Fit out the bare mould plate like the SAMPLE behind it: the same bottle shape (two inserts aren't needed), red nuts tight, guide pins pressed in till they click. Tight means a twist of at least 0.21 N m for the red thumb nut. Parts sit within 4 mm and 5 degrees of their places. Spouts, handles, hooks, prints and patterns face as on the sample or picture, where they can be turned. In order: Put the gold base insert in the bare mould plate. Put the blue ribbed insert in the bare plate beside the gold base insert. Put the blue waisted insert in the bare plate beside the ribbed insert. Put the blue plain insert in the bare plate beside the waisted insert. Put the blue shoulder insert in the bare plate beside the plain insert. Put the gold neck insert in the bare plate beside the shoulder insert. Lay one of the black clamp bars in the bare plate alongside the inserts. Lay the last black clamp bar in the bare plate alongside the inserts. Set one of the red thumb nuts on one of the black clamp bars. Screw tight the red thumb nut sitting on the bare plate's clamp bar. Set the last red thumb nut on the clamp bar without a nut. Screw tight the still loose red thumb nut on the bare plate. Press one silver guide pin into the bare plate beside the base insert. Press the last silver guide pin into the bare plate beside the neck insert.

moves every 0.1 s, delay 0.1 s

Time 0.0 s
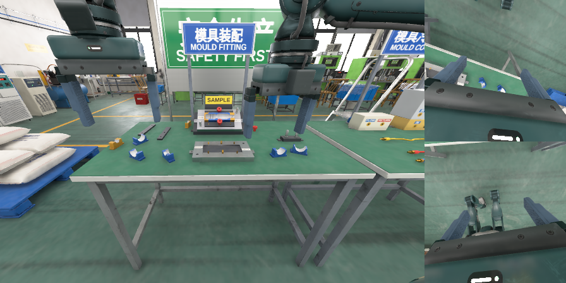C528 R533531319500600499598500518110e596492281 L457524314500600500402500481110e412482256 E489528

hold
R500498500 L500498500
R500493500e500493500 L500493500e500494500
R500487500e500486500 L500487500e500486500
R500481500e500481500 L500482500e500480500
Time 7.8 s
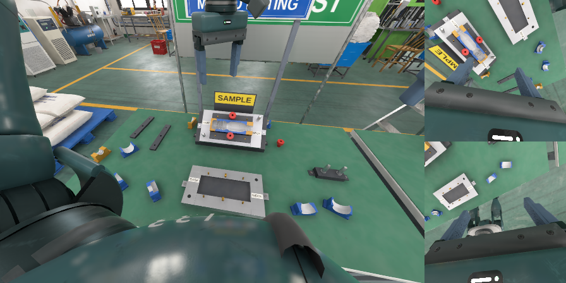C546 R579524286500600500592500460110e610485220 L501541348500600499426499432084e433489316 E524546

L487527525501452500500e492519513
L487527525500452499500e493518511
L487526524500452499500e494519511
L487526524500453500500e495518510
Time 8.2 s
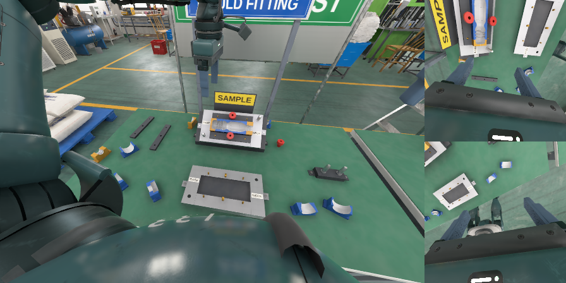C546 R579524286500600500592500460110e609485220 L495553359501600500489500401084e430497321 E524546

L487526524500453500500e496518510
L487527523500452500500e497517509
L487526523500452500500e498519509
L487526524500453500500e500516508
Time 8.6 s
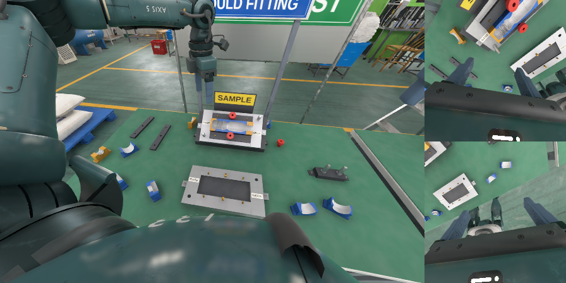C546 R579524286500600500592500460110e610485220 L489565369500600500557499418084e429505325 E524546

L487527524501453500500e499519508
L487527524501452500500
L486528525500452500500
L486527525500453500500e504520508
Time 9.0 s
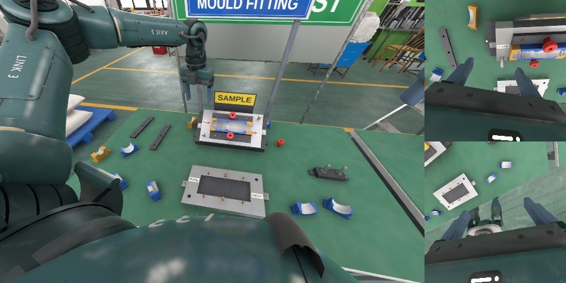C546 R579524286500600500592500460110e610485220 L484577379500600500597500476084e430512328 E524546

L486529526500453500500
L485530527500452500500
L485531528500453500500
L485533528501454500500
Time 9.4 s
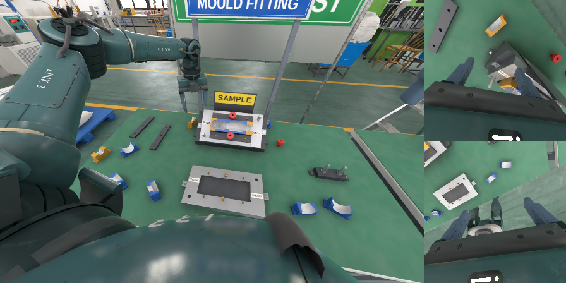C546 R579524286500600500592500460110e610485220 L477589391500600499589501545084e435522332 E524546

L486535527501457500500e515529506
L488534523500462499500
L492529514500471500500
L497522506501481500500
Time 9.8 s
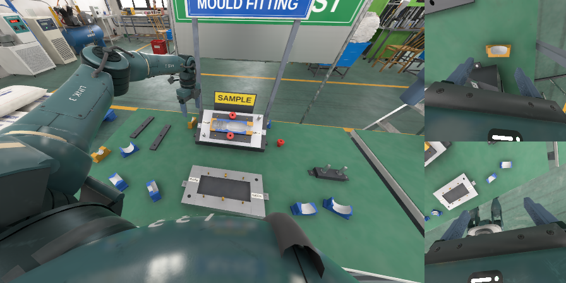C546 R579524286500600500592500460110e610485220 L471604401500600499547501588084e442534335 E524546

L499511501501491500500
L499503500
hold
hold
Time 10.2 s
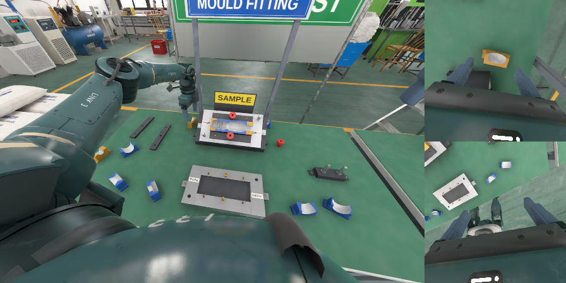C546 R579524286500600500592500460110e610485220 L471608402500600500536500593084e442535335 E524546

L501507501
L501515501500500500486
L501520501
L501520501500501500500
